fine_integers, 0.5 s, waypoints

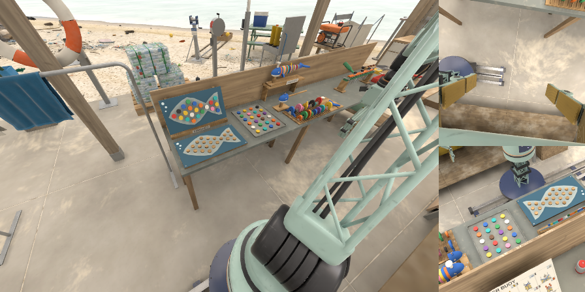R 259 -711 249, 0 0 -100, 0 -100 0, 176. Base. Camera 51 173 772, 60 -32 -73, -46 -89 0
25865,-71096,24947,-31416,0,1,17598,0,0,0

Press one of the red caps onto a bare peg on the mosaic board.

25865,-71096,24947,-31416,0,1,17598,14,-877,332
